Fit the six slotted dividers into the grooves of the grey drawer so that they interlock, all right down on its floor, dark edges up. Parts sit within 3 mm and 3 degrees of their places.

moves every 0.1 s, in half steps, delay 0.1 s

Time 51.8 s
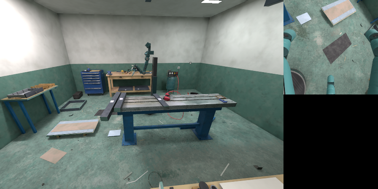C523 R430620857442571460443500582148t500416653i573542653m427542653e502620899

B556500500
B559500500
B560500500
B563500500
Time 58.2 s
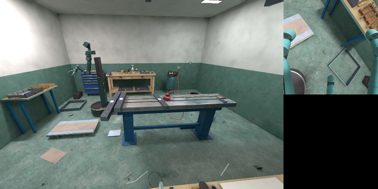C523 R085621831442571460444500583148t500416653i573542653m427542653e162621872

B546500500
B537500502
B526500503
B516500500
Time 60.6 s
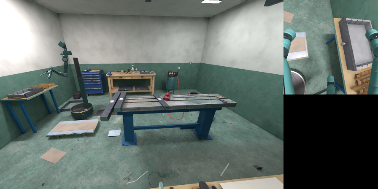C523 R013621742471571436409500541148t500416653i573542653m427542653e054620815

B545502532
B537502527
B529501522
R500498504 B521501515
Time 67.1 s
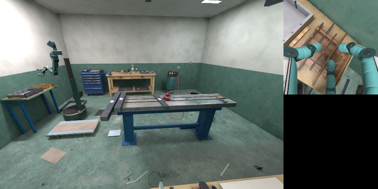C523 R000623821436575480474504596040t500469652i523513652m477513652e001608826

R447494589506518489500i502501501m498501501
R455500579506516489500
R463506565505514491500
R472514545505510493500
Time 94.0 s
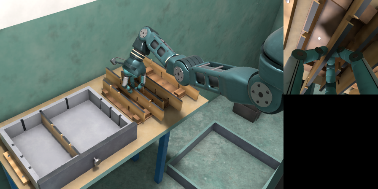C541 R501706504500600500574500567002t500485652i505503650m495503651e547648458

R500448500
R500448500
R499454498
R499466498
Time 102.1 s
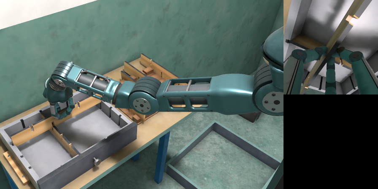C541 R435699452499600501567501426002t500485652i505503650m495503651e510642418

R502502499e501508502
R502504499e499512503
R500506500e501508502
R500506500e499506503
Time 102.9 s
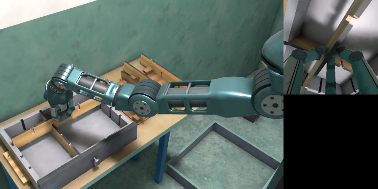C541 R435702452499600501567501426002t500485652i505503650m495503651e510645418

R500508500e501510502
R502508499e501512502
R500508500e501510502
R500510500e501508502
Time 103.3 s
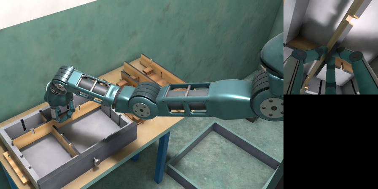C541 R435704452499600501567501426002t500485652i505503650m495503651e510648418

R500510500e501510502
R500508500e501510502
R502508499e499512503
R500508500e501510502
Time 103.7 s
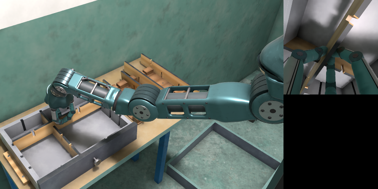C541 R435706452499600501567501426002t500485652i505503650m495503651e510650418

R500510500e500510500
R500508500e500508500
R500508500e501508502
R500508500e501508502
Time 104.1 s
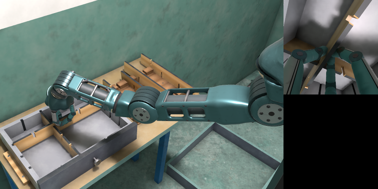C541 R435708452499600501567501426002t500485652i505503650m495503651e510652418

R500508500e501510502
R500506500e500508500
R500504500e500506500
R500504500e501506502
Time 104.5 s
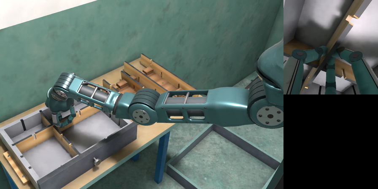C541 R435710452499600501567501426002t500485652i505503650m495503651e510653418

R502504499e501508502
R502504499e499506503
R500504500e500502500
Re500502500
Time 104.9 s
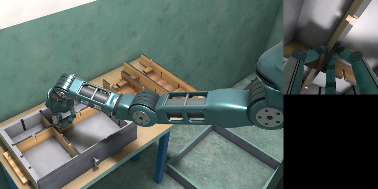C541 R435711452499600501567501426002t500485652i505503650m495503651e510654418

hold
R500504500
hold
hold
Rt500524486i475486479m526485477
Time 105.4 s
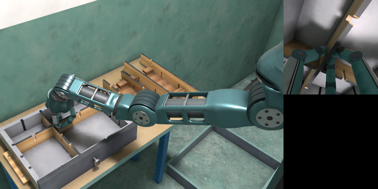C541 R435711453499600501567501426002t500484652i506503650m495503651e510655418

Rt500510495i489493493m512493492
Rt500499500i500500501m500500501
Rt500499500i501500500m499501500
Rt500499500i501501500m499501500
Rt500499500i501501499m499501499
Rt500496499i504502499m496502499
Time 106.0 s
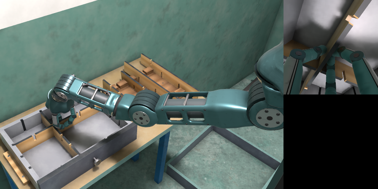C541 R435712453499600501567501426007t500481652i508504651m493504652e510655418

Rt500494500i508504501m489506500
Ri508505502m487507501
Rt500499501m486508502
Rt500502500i504502501m486508503
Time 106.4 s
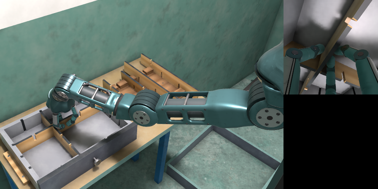C541 R436712454499600501567501426020t500476652i515509652m488507649e510655418

R495500492t500504500m486508503
R496498490m486508504
R494498487m486508504
R492500488m486508505
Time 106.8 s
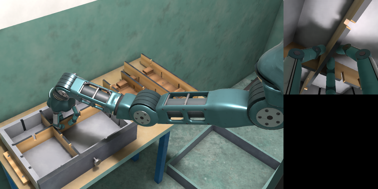C541 R436711454499600501567501426022t500480652i517510652m485509650e511655418

hold
Rm487508505
R494502490498500501500
R492494491
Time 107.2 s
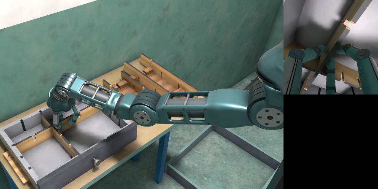C541 R436711454499600500567501426024t500480652i517510652m482510652e511655418

R492480491500500500500e498476497
R494462490e497460495
R495450492e497452495
R501452497m499500500e499456498
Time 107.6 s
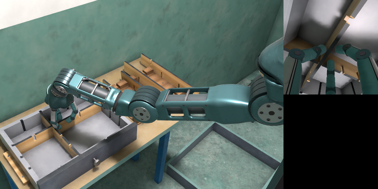C541 R435704452499600500568501426031t500480652i517510652m472516655e510648418

R500454500m508496498e500456500
R502462503m510494497e500456500
R499476503e501464502
R500492500m505497499
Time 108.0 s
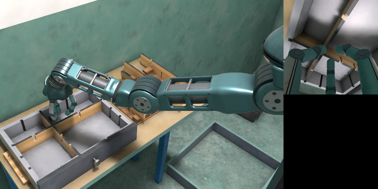C541 R435696452499600500568501426025t500480652i517510652m480511653e510639418

hold
R499500498
hold
hold
R510498508500508500500t500495500i505503500m496502500
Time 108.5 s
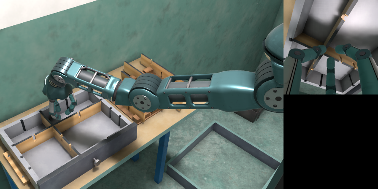C541 R435696452499600500567501426023t500480652i517510652m482510653e510639418

R521498515500518500500t500491500i508505500m492505500
R535500525500528500500
R545502533500536500500
R555500541499546498500
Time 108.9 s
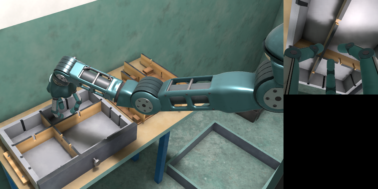C541 R441695456499600500555501416039t500472652i524514652m476514653e514645419

R562500546499552498500
R566500548501556497500
R566500548501556497500
R566498548500556500500
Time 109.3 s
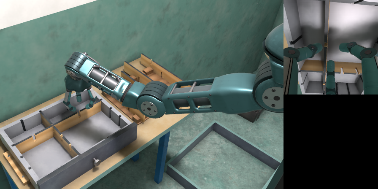C541 R454696466499600500518500402042t500471652i525515652m474515653e518650423

R566500548500556500500
R566500548499554498500
R564500549499554498500
R566500548499556498500
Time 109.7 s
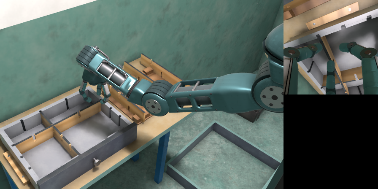C541 R469695477499600500476500403042t500471652i525515652m474515653e522651429

R565500546501554497500
R557500542501550497500
R550502537499542498500
R541506531500534500500
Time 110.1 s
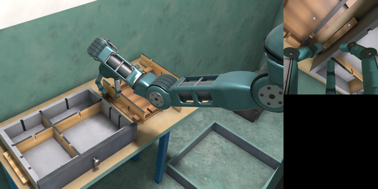C541 R482696487500600500440500420042t500471652i525515652m474515653e525650436

R531512523500526500500
R520516513499518498500
R513514509500510500500
R505510504500504500500
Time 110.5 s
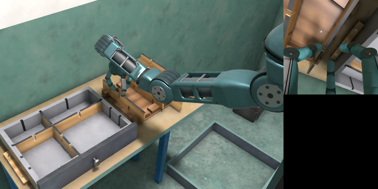C541 R489698491500600500427500432042t500471652i525515652m474515653e527649438

hold
R500502500
hold
hold
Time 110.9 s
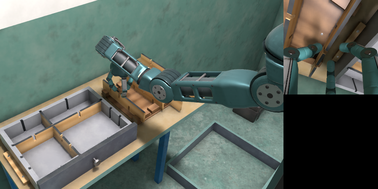C541 R489700492500600500426500433042t500471652i525515652m474515653e527649439

hold
R497512499t500505500i496498500m505497500
R496526498
R498534497t500505500i496498500m505497500
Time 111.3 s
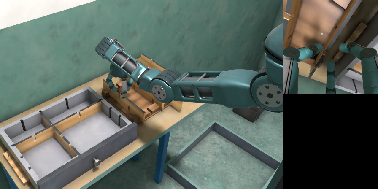C541 R489702491500600500426500433036t500474652i523513652m477513653e527649438

R500538500t500505500i496497500m505497500
R500534500t500505500i496498500m505497500
R500524500t500505500i496497500m505497500
R500512500t500505500i496497500m505497500
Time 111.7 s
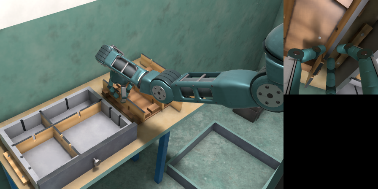C541 R489709491500600500426500433024t500480652i519511653m483510653e527649438

Rt500505500i496497500m505497500
Rt500505500i496497500m505497500
Rt500505500i495497500m505497499
Rt500501500i495497500m501499499
